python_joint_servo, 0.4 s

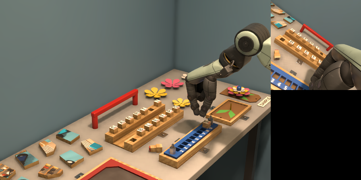R joints -15 -7 120 -3 -76 5, 504 126 91, 0 0 -100, 98 18 0, 0, tips 19 49 149, 22 65 151, 8 52 89, -13 48 80. Torso joints 716. Camera -258 982 670, 71 -57 -41, -63 -77 0
arm.servo_j([-0.269, -0.119, 2.091, -0.054, -1.329, 0.087])
arm.gripper.move(0.000)
arm.move_thumb(0.019, 0.049, 0.149)
arm.move_index(0.022, 0.065, 0.151)
arm.move_middle(0.008, 0.052, 0.089)
arm.move_ring(-0.013, 0.048, 0.080)
torso.move(0.716)

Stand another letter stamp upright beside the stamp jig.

arm.servo_j([-0.324, -0.109, 2.079, -0.131, -1.338, 0.203])
arm.move_thumb(0.020, 0.050, 0.147)
arm.move_index(0.022, 0.064, 0.149)
arm.move_middle(0.008, 0.052, 0.087)
arm.move_ring(-0.013, 0.048, 0.077)
